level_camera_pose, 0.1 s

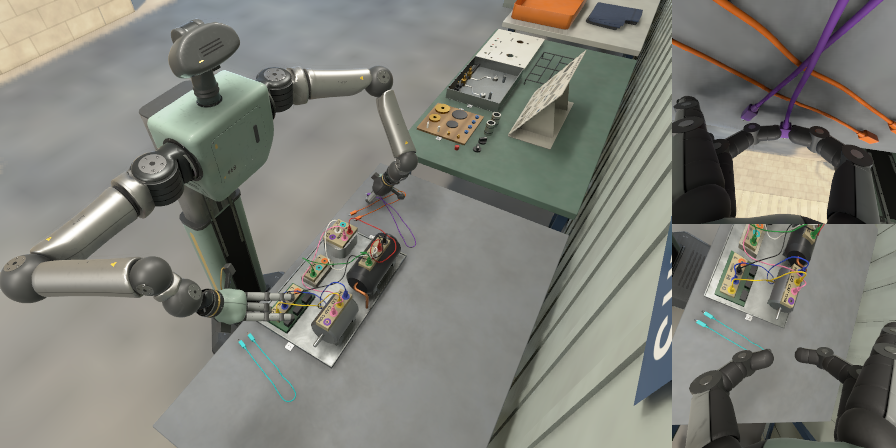R -220 923 526, 49 82 31, 87 -47 -14, 22, tips 0 -20 129, 23 103 129, 0 19 131, -23 102 129. L 97 1236 1233, -39 86 33, -53 8 -84, 7, tips 0 14 128, 23 -95 136, 0 -10 130, -23 -90 139. Base. Camera 1247, -3 75 66, 100 4 0
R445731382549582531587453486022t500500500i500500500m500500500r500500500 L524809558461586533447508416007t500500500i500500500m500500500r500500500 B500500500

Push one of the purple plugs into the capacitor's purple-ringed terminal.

L524798558458588524457505410000t500493496i500506504m500511494r500505503
